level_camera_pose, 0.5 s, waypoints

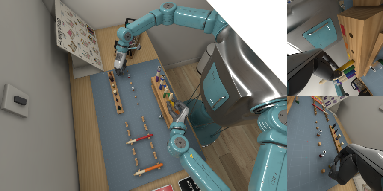R -132 688 510, 0 100 0, -45 0 -89, 2, tips 18 34 106, 19 57 108, 7 45 65. L 135 598 267, -44 29 85, -89 0 -46, 2, tips 16 -35 124, 16 -58 126, 7 -45 64. Base. Camera 717, 0 89 45, 100 0 0
R467672378500600500455500411002t500500500i500500500m500500500 L534649317456529585411500454002t500500500i500500500m500500500 B500500500

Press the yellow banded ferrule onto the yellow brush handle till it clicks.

R467672378500600500455500411000t500503499i500497499 L534652317456529585411500454000t500494498i501507497
